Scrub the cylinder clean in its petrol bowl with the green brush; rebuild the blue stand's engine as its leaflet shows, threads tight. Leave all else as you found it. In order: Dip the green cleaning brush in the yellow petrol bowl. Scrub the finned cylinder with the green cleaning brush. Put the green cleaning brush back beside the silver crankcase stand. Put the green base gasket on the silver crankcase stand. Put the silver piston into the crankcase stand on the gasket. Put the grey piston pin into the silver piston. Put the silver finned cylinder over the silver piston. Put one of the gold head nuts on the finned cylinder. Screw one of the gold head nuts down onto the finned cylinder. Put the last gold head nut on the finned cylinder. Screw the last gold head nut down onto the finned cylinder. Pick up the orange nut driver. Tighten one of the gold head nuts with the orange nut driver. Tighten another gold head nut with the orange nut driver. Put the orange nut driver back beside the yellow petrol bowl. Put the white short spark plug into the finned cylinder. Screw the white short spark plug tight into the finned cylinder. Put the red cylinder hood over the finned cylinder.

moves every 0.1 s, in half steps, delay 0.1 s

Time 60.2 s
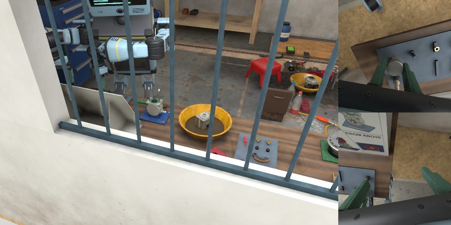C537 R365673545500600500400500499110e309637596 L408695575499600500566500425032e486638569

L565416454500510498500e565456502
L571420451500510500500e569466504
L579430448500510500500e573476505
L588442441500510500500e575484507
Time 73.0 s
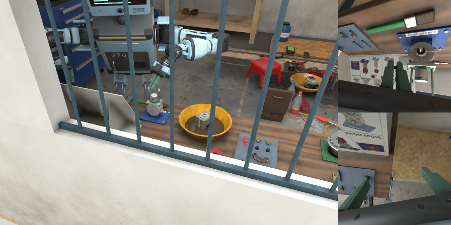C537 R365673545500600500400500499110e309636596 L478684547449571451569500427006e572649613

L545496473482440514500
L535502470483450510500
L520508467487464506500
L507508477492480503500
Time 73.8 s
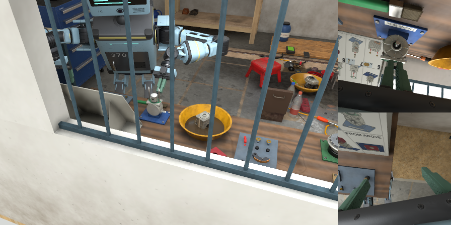C537 R365673545500600500400500499110e309636596 L487685539472557423594500466006e572655614

L489500477
L492500483
hold
L500500496
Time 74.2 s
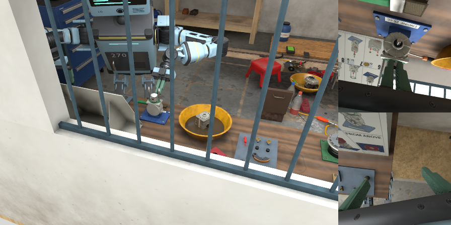C537 R365673545500600500400500499110e309636596 L485685535471557423594500465006e571655612

L497500490
L497500488
L497500490
L497500494e495492493
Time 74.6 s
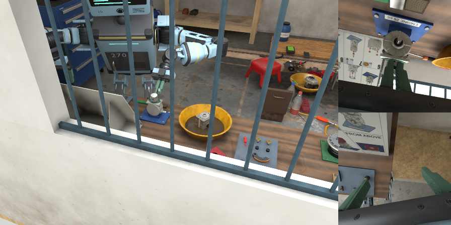C537 R365673545500600500400500499110e309636596 L485685533471557423594500465006e570655610

hold
hold
hold
hold
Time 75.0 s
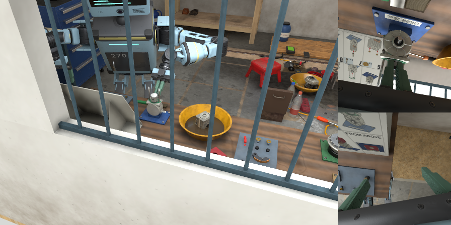C537 R365673545500600500400500499110e309636596 L484685533471557423594500465006e570654610

L498500496
L497500490
L494500487
L495500489
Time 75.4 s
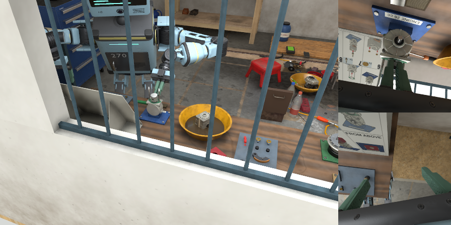C537 R365673545500600500400500499110e309636596 L484685531471558423594500465006e569654608

L497498492
hold
hold
L500498500500500500510
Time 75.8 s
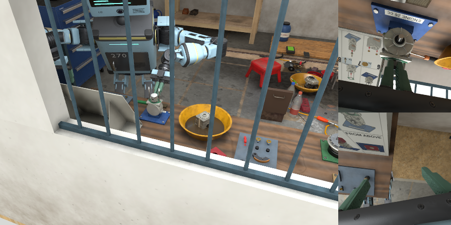C537 R365673545500600500400500499110e309636596 L484685530471558423594500465006e569654607

hold
hold
hold
L500502502
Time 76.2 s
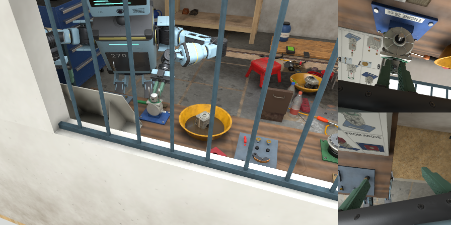C537 R365673545500600500400500499110e309636596 L483685530471558423594500465016e569654607

L506502513
L509500523
L508500519
hold
